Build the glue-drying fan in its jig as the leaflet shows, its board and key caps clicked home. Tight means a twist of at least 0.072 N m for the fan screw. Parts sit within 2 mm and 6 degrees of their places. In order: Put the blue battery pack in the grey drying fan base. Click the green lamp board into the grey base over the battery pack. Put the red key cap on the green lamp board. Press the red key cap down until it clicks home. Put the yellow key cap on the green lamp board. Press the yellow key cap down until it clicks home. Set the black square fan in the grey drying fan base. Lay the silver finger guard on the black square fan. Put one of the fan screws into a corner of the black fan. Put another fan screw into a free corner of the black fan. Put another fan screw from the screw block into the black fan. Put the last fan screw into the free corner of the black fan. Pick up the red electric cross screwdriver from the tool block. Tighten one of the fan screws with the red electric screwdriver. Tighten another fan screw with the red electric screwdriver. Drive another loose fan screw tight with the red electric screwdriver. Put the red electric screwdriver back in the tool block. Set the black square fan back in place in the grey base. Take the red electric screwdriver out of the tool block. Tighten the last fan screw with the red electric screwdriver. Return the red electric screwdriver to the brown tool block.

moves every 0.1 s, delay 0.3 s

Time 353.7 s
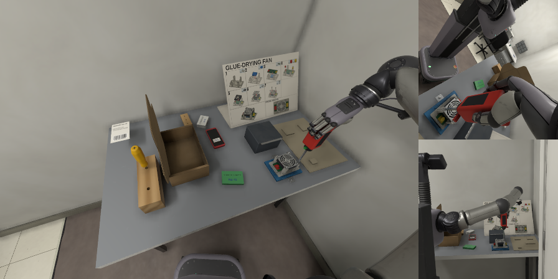C549 R588590331493599512409499459036t511511604i517559606m503560605r490560603e602557267 E502550

hold
hold
R499496499
R499493499t503531492
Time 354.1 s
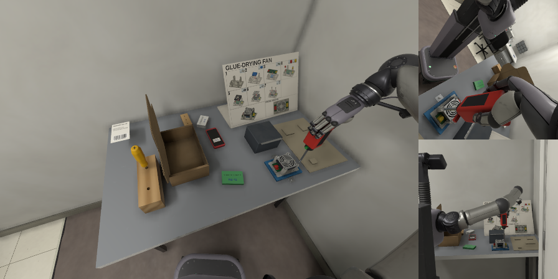C549 R588589331493599512409499459036t510510604i517559606m504560605r490560603e602557267 E502550

R499489499
R498487499501501500500
hold
hold
hold
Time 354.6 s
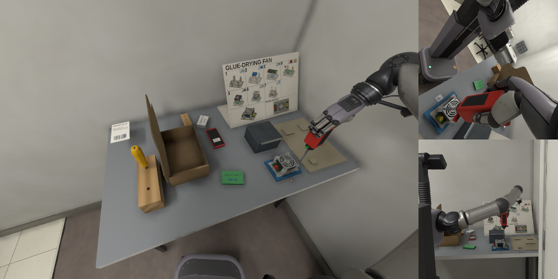C549 R588587331494599512409499459036t511510604i517559606m504560605r490560603e602556267 E502550

R499497499
Rt503531492r500494498
hold
hold
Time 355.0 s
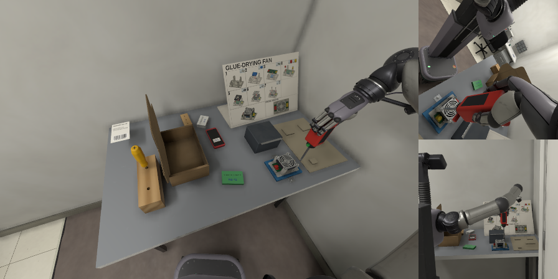C549 R588586332493599512408499460036t511510604i517559606m504560605r490560603e602556267 E502550

R490489494
R480480489
R464476480500501500500
R452478473
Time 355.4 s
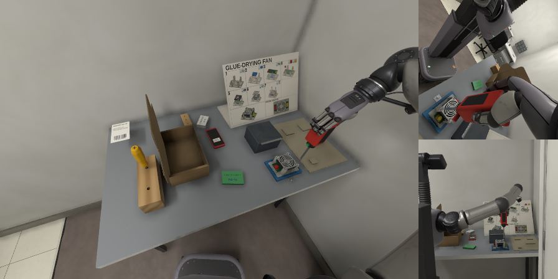C549 R587585331494599512408499460036t512510605i517559606m504559604r490559602e602555266 E502550

R444480469500501500500e510503479
R441481467500501500500
R440482467501502500500
R439483467
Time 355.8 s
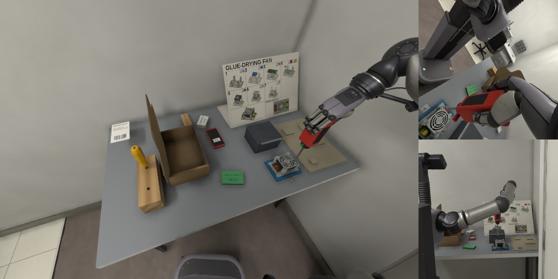C549 R574578324494599513408499461036t512510605i517559606m504559604r490559602e605554260 E502550

R439483466500502501500
R439483467
R439483467500501501500
R439482467500501501500
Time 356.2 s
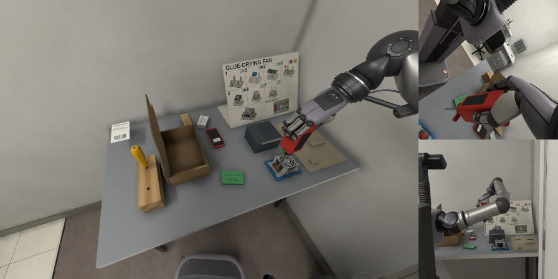C549 R554572313495599514407500462036t513510605i517559606m504559604r490559602e606553256 E502550

R439483467501502501500
R439482467
R439483467
R439483467500501501500
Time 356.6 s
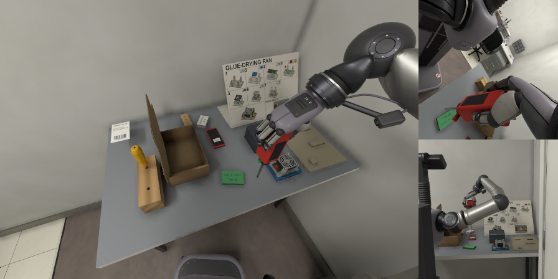C549 R534567302494599514407500464036t513510605i517559606m504559604r490559602e604548256 E502550

R439483468500502501500
R439483469e473469510
R437485477500502501500
R434487487
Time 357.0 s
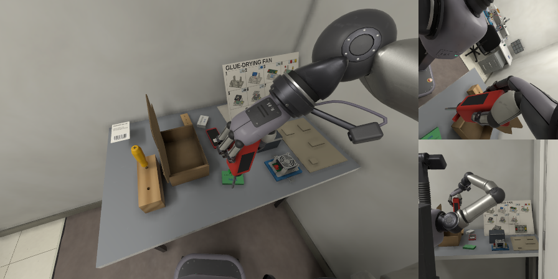C549 R514562291494599515406500465036t513510605i517559606m504559604r490559602e597538258 E502550

R433491503501502501500m500494498r500496499
R434495517
R435498527
R436499532501501501500
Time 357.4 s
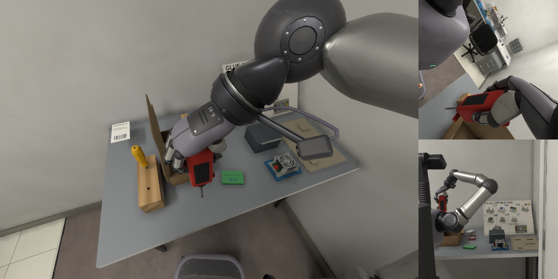C549 R493558286495599515406500467036t513510605i517559606m504559604r489559602e584527264 E502550

R436500533501502501500
R437501532
R438506531501502501500
R443514529
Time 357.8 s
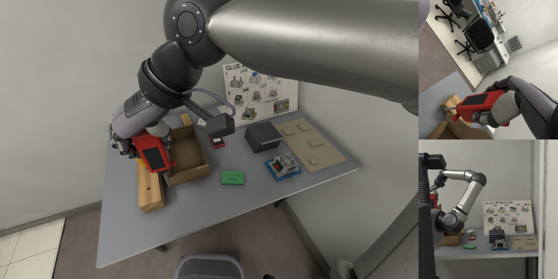C549 R472557295495599515405500469036t513510605i517559606m504559604r489559602e564521273 E502550

R457532523
R473548515
R488555507
R497553502
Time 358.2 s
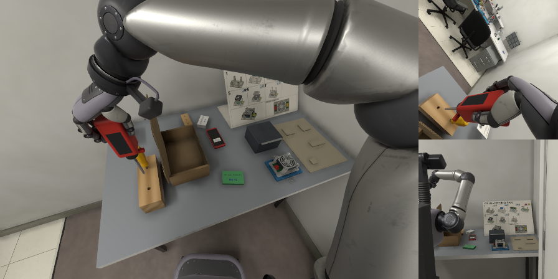C549 R453562304495599516405500470036t513510605i517559606m504559604r489559602e546522280 E502550

R500543500
R500532499
R500519499e501507506
hold
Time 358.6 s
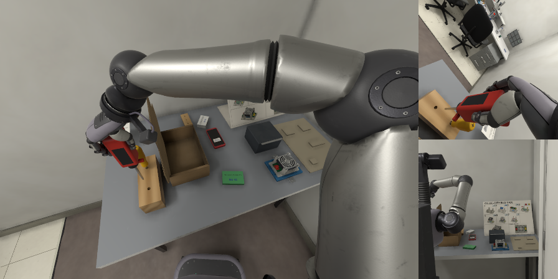C549 R450580306494599516404499470036t513510605i517559606m504559604r489559602e543526284 E502550

hold
hold
hold
hold
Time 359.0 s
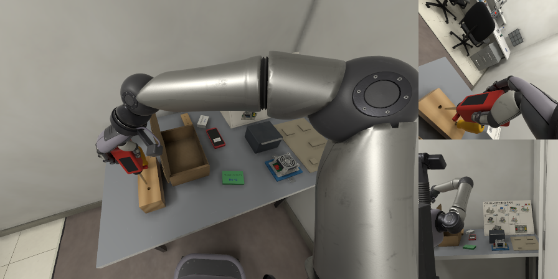C549 R450585306494599516405499470036t513510605i517559606m504559604r489559602e543528286 E502550

hold
hold
R500499499
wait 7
R502499496
R503499494
R504498492
R503498492500500499500
hold
